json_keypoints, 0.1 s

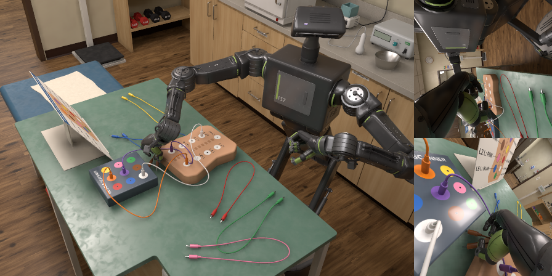R 555 -330 932, -11 0 -99, 3 -100 -1, 9, tips 18 29 106, 18 64 107, 6 43 74, -10 40 66, -21 39 59. L 365 146 1088, 44 -59 -68, 80 60 -1, 12, tips 18 -28 106, 18 -66 107, 7 -44 74, -10 -41 66, -21 -39 60. Base. Camera 1345 589 1989, -60 -50 -62, -64 77 1
{"right": {"points": [568.9, -330.3, 1051.1, 555.0, -315.2, 931.9, 555.8, -344.7, 931.7], "thumb": [17.6, 29.4, 106.2], "index": [17.9, 64.4, 107.4], "middle": [6.1, 43.5, 74.2], "ring": [-9.5, 40.5, 65.8], "little": [-21.2, 39.0, 59.5]}, "left": {"points": [311.9, 217.3, 1169.4, 377.4, 156.1, 1088.1, 352.0, 136.9, 1088.3], "thumb": [17.6, -27.9, 106.5], "index": [17.7, -65.7, 107.4], "middle": [6.6, -43.7, 74.0], "ring": [-9.6, -40.5, 66.0], "little": [-20.9, -38.8, 59.9]}, "base": [0.0, 0.0, 0.000]}

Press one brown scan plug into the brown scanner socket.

{"right": {"points": [566.5, -331.8, 1043.6, 552.4, -316.7, 924.5, 553.2, -346.2, 924.3], "thumb": [17.7, 29.6, 106.2], "middle": [6.0, 43.1, 74.0], "ring": [-9.5, 40.5, 65.9], "little": [-21.0, 39.1, 59.5]}, "left": {"points": [312.0, 217.5, 1169.4, 377.6, 156.2, 1088.1, 352.0, 136.9, 1088.4], "thumb": [17.7, -28.2, 106.3], "index": [17.7, -65.8, 107.3], "middle": [6.6, -43.7, 74.1], "ring": [-9.7, -40.6, 65.4], "little": [-20.7, -38.7, 60.0]}}
